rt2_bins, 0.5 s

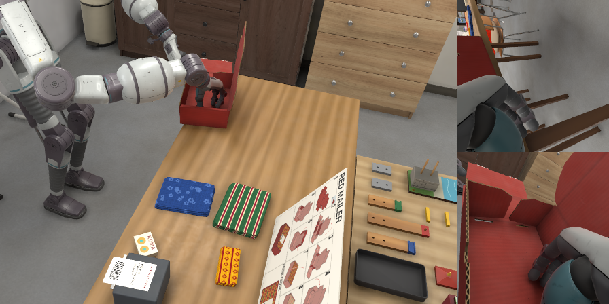R 722 -39 23, -1 0 -100, 46 89 0, 56, tips 21 19 154, 30 95 154, 6 96 154. L 568 251 -7, 73 35 -59, -30 93 20, 43, tips 21 -27 153, 30 -90 155, 6 -90 154. Base. Camera 1075 -1407 1050, -14 73 -66, 97 25 8

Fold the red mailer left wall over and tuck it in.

0 128 128 128 128 128 128 134 128 128 128 128 129 128 128 128 128 134 121 169 80 178 102 163 128 128 128 128 128 128 128 127 128 128 128 128
